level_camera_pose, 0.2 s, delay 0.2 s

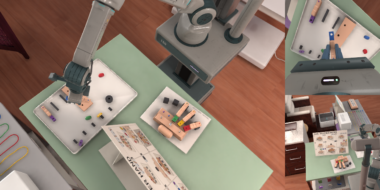R -204 967 404, -16 99 2, 11 0 99, 16. Base. Camera 1904, 6 91 40, 100 -7 0
R449742351484599502511500599016 B500500500

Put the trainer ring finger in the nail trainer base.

R472741350485599497480500598000
